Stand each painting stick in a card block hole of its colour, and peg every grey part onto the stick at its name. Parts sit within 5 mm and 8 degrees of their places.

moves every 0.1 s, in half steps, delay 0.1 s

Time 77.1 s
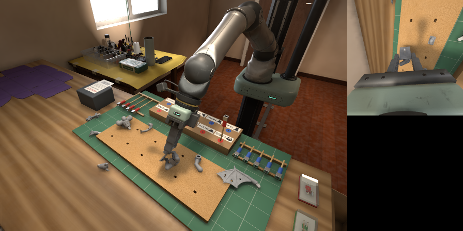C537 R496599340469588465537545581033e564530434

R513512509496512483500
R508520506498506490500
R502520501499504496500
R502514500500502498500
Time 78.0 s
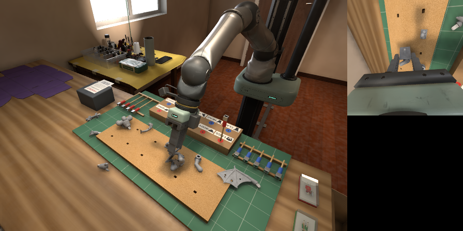C537 R499603342477591465549542576033e562530435

R500508502500502500500
R500506500
hold
R500502500500500502511
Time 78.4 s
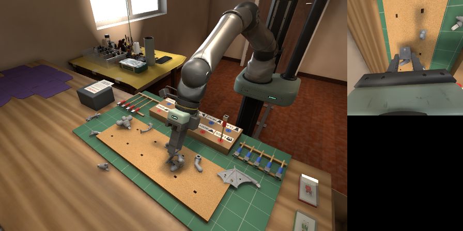C537 R499605342477591465549542576033e562530435

hold
R500500500
hold
hold
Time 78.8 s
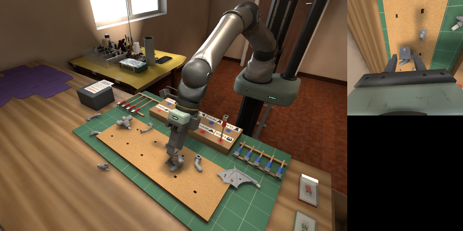C537 R499605342476591465549542576044e562530435

R500494502
R503488503
R506480509
R507474511
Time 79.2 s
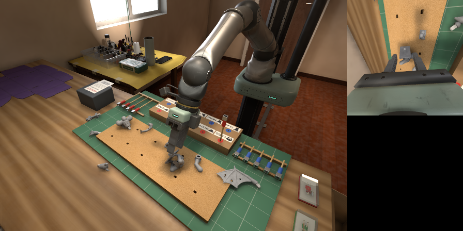C537 R500603342476591465549542576044e563529435

R504478509
R503484505
hold
R502498501
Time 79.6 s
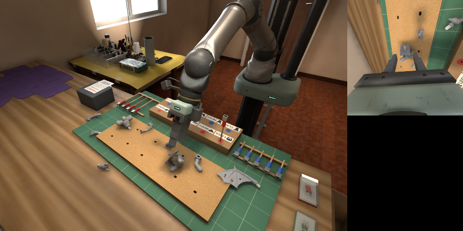C537 R500599344476591465549542576044e564525438

hold
hold
R499500504497504497494
R499502513492508492500
R500504523486512487494
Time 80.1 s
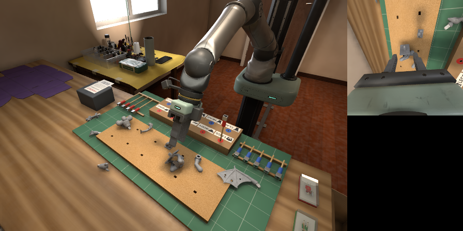C537 R501599345476591465550542575038e564525438

R500506531483516484500
R499508537482520480494
R500506539480522476500
R500506541480522476494
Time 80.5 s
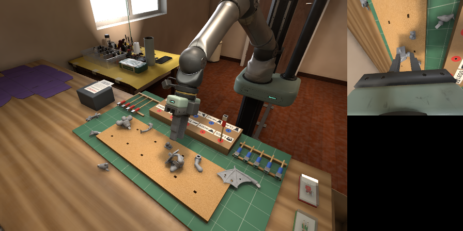C537 R501600351482588457564544563026e561520446

R500506539481520476500
R502508539483518473500
R500506539483518473500
R500504539483520473500
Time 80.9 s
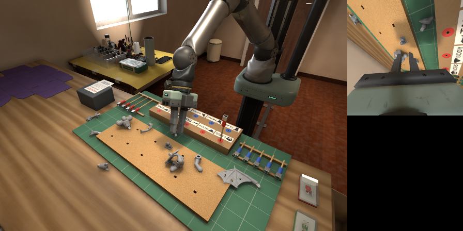C537 R501602360491584446581538545020e556517458

R500506539484518471500
R500506539484518471500
R500508539484518471500
R502508539486516470500
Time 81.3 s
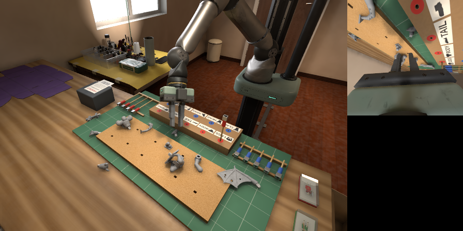C537 R500603368499577437593524528020e550517470

R499508537488514470500
R500510525490512476500
R501514512492510484500
R502514500496504491500
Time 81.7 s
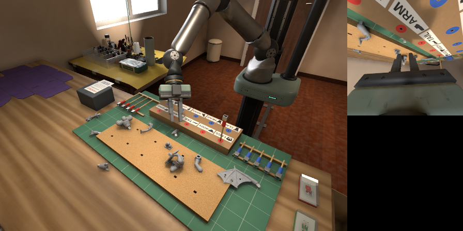C537 R501605376507570429599507515020e545520481

R501508496499502496500
R501506496
hold
hold
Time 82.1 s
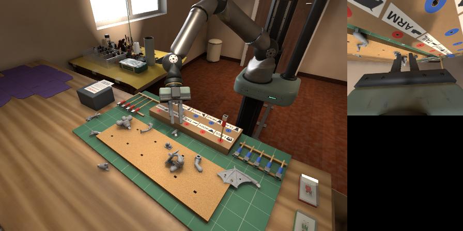C537 R501607376508568428599502513020e543522482

hold
R501508496506500500500
R499516490515500502500
R500526484524502506500
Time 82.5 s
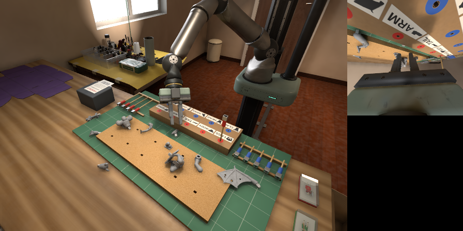C537 R501608375508571430599502513020e543522480

R499534482529504509500
R501532479523502509500
R499528482514502507500
R499524488507502502500
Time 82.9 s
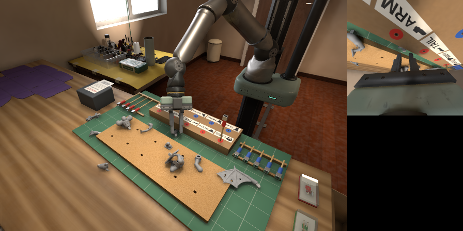C537 R501615371502582443599505512020e549521466

R501514489
R499506496
hold
hold
R500500500500500500497
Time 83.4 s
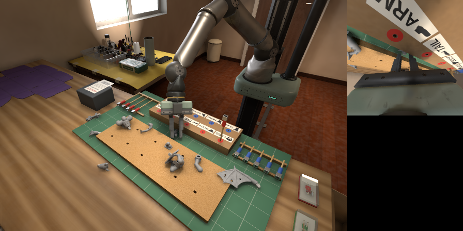C537 R501618369502583445599506512020e549522462

hold
R500500500500500500497
hold
R500500500500500500497
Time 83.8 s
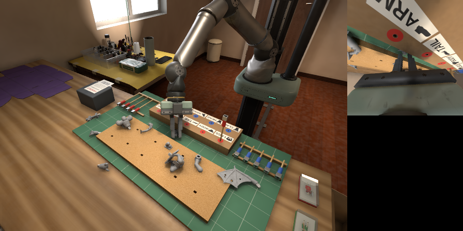C537 R501618369502583445599506512013e549522462

hold
R500500500500500500497
hold
hold
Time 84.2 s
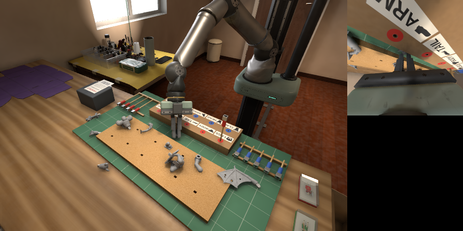C537 R501618369502583445599506512007e549522462

hold
R500494500
R502484500
R504470493
R508458482502502500500
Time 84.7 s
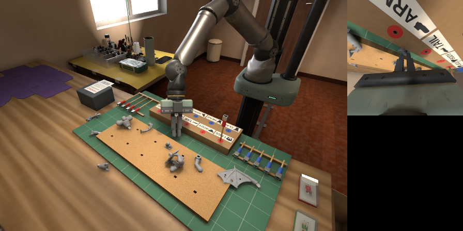C537 R501615369502583445599506512007e549522462

R516454459503504497500
R527458437502506493500
R536466421500508494500
R540474414502510493500
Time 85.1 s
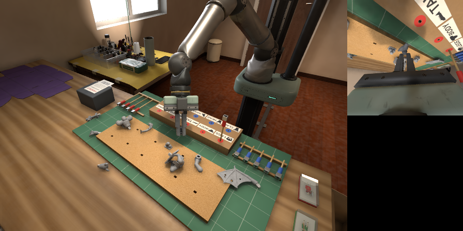C537 R505606358502584446600502508007e554519457

R542484407502510491500
R542494405502510491500
R540502407502510493500
R543510409502510493500
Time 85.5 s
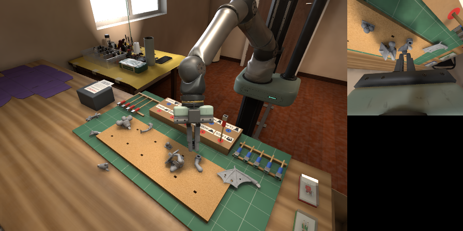C537 R514603338504585447600496501007e560525442

R538520414500510494500
R533526426500508494500
R524530449501506496500
R513532470500504498500
